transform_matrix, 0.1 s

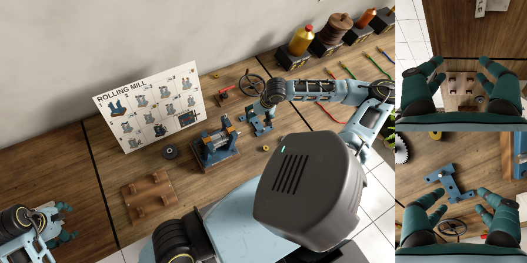R 363 -264 119, 6 -3 -100, 39 92 -1, 56, tips 18 -36 131, 19 36 131, -19 36 131, -19 -36 131. L 267 533 201, 0 0 -100, 100 1 0, 61, tips 19 39 131, 19 -39 131, -19 -39 131, -19 39 131. Base. Camera 104 183 915, 35 -21 -91, -44 -90 4
right matrix: -0.921 0.386 0.057 0.363 0.384 0.923 -0.029 -0.264 -0.064 -0.005 -0.998 0.119; gripper: 0.056; thumb: 0.018 -0.036 0.131; index: 0.019 0.036 0.131; middle: -0.019 0.036 0.131; ring: -0.019 -0.036 0.131
left matrix: -0.009 1.000 0.000 0.267 1.000 0.009 -0.003 0.533 -0.003 0.000 -1.000 0.201; gripper: 0.061; thumb: 0.019 0.039 0.131; index: 0.019 -0.039 0.131; middle: -0.019 -0.039 0.131; ring: -0.019 0.039 0.131
base: 0.000 0.000 0.000

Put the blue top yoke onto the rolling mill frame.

right matrix: -0.998 0.058 0.010 0.367 0.058 0.998 0.002 -0.299 -0.010 0.003 -1.000 0.080
left matrix: -0.009 1.000 0.000 0.268 1.000 0.009 -0.002 0.533 -0.002 0.000 -1.000 0.201; gripper: 0.062; middle: -0.019 -0.038 0.130
